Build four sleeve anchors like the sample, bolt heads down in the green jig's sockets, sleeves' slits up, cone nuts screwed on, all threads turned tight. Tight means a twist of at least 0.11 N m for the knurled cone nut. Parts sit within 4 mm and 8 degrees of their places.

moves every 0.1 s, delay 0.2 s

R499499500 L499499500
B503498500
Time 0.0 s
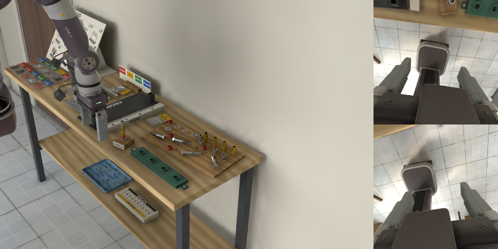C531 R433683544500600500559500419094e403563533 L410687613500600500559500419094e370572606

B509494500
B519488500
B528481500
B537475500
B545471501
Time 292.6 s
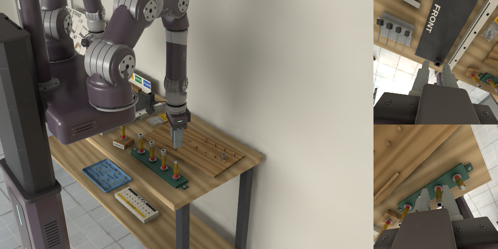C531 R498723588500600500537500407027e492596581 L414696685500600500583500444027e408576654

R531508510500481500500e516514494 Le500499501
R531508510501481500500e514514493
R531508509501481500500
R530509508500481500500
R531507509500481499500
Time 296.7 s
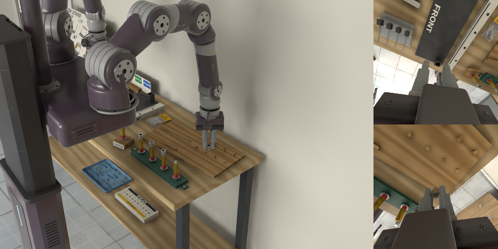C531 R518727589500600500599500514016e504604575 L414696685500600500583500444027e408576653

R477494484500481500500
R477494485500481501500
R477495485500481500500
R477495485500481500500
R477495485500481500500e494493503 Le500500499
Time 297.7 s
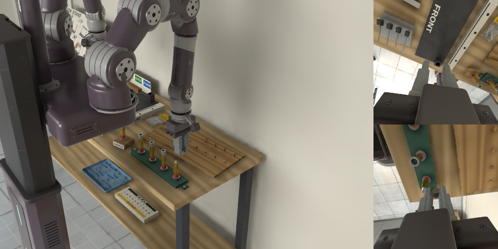C531 R493723574500600500570500571016e496596576 L414696685500600500583500444027e408576653

R493500494
hold
hold
hold
R503501497
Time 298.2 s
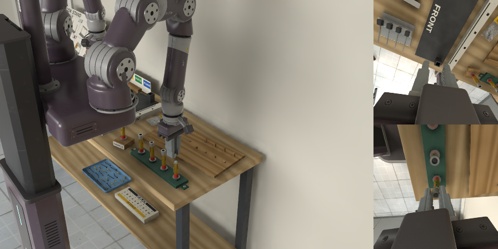C531 R491723572500600500569500572016e494596576 L414696685500600500583500444027e408576653

R505503495
R504505495
R503505496
R501504497
R500503499
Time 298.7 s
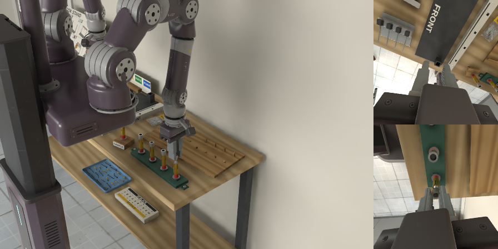C531 R493725570500600500569500572016e496598575 L414696685500600500583500444027e408576653

R500503499
R500503499
R500502499
R500502499
hold
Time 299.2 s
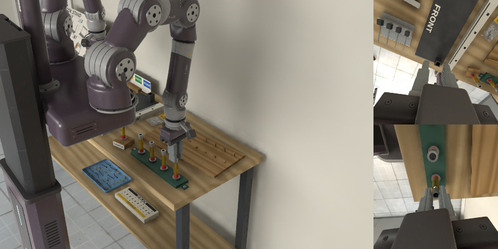C531 R493727571500600500569500572016e497600575 L414696685500600500583500444027e408576653

hold
R500500499500521500500
R500499499500543500500
R500499499500554500500
R499499499500554500500
R499499499500554501500
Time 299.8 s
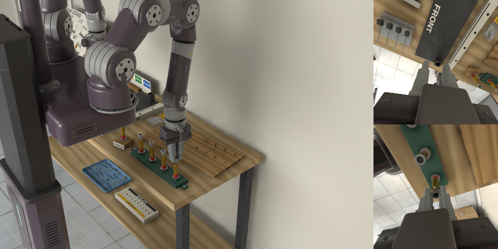C531 R493727571500600500595499531016e497600575 L414696685500600500583500444027e408576653

R499499499501554501500
R500499499501554501500
R500499500500554501500
R500499500500554501500
R500499499500554500500
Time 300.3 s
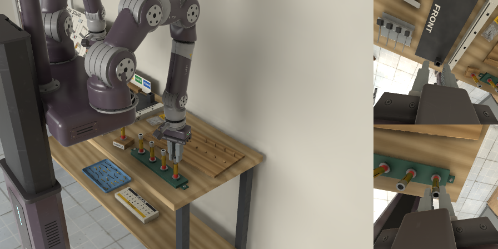C531 R493727571500600500578500438016e497600575 L414696685500600500583500444027e408576653

R500499499500554500500
R500499499500554500500
R500499499500554500500
R500500499501554500500
R500500499501554500500
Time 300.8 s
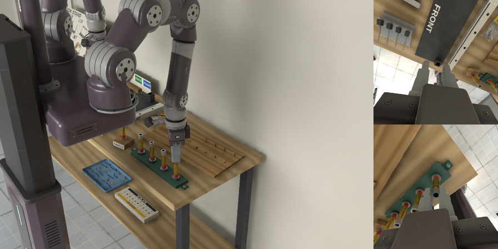C531 R493727571500600500493500400016e497600576 L414696685500600500583500444027e408576653

R500499499501554500500
R500499499500554500500
R500499499500554500500
R499500499500554500500
R499500499501554500500
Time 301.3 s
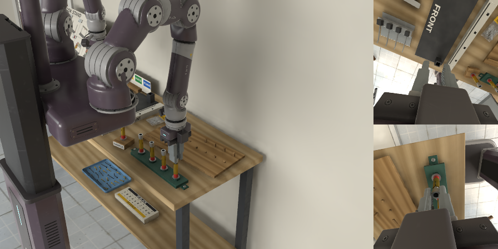C531 R493727571500600500413500450016e497600576 L414696685500600500583500444027e408576653

R499499498501554500500
R500499498500551501500
R500499499500533501500
hold
R499500499500502500500
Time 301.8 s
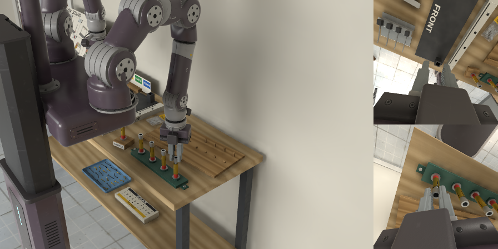C531 R493727571500600501406500534015e498600575 L414696685500600500583500444027e408576653

hold
R500499499500500500510
R500499499500500500508
R500500499500496500500
R499500499500478500500
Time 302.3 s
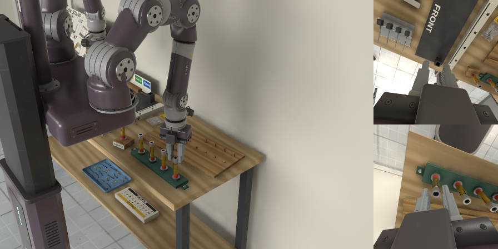C531 R493727571500600500407500536023e497600576 L414696685500600500583500444027e408576653

R499499499501459500500
R500499499501448500500
R500499499500446500500
R500500499500446500500
R500500499500446500500
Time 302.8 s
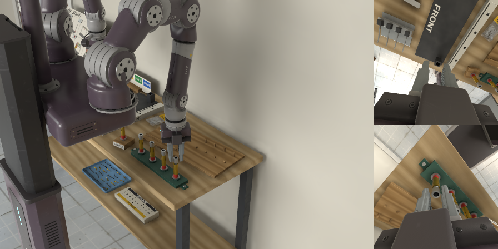C531 R493727571500600500409500459023e497600575 L414696685500600500583500444027e408576653

R500499499500446500500
R500499499501446500500
R500499498501446500500
R500500498500446500500e502501502 Le500500499
R499500499500446499500
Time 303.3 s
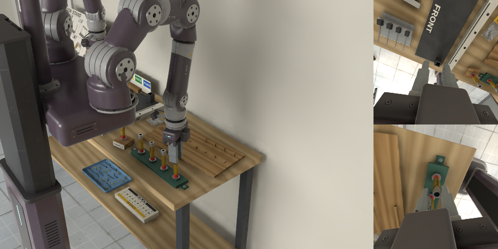C531 R493727571500600501484501401023e497600575 L414696685500600500583500444027e408576653

R499500499500446500500
R499499499500446500500
R500499499500446500500
R500499499501445500500
R500499499501445500500
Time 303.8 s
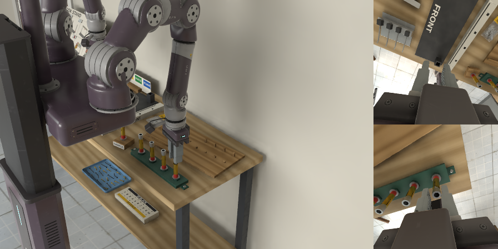C531 R493727571500600500566500425023e497601576 L414696685500600500583500444027e407576653

R500499499500446499500
R500500499500446499500
R500500499500446500500
R500500498500446500500
R500499498500446500500
